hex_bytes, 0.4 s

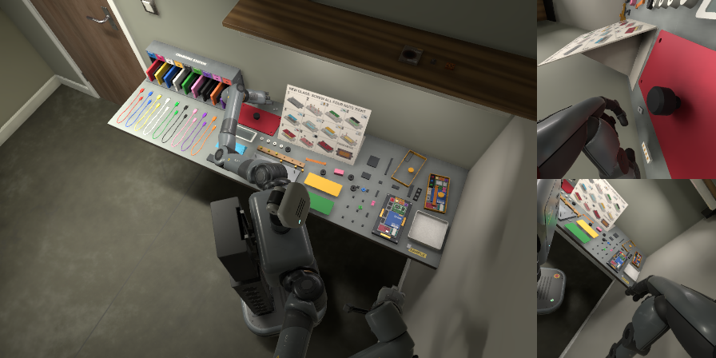R 235 1124 159, 1 97 -24, 50 21 84, 96, tips 17 -13 122, 29 106 123, 6 107 125, -18 107 121. L -140 1458 1246, 24 75 61, -97 13 23, 23, tips 17 -19 108, 26 -74 109, 6 -44 75, -13 -41 66. Base. Camera 2304, -7 88 47, 100 8 0

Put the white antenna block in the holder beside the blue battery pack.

8008008008008008000008008008008008008008008008008008008007EF88E94D757823759C22800800800800800800800800800800800800800800800
